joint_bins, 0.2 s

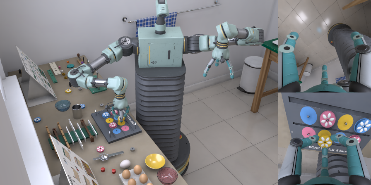R joints 63 56 -71 131 -145 119 26, 367 -254 59, 0 0 -100, -100 -9 0, 37, tips 0 -26 146, 23 13 146, -23 14 146. L joints 125 58 -89 118 -111 138 -58, 358 289 354, 0 0 -100, 34 -94 0, 142, tips 0 82 147, 71 -41 147, -71 -41 147. Torso joints 324. Base. Camera 1778 -188 1200, -83 3 -56, 4 100 -1

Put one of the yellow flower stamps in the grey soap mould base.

127 127 127 127 127 126 128 39 128 128 128 127 128 128 129 127 128 128 128 128 128 128 128 128 255 128 128 128 128 128 128 128 128 128 128 128 128 128
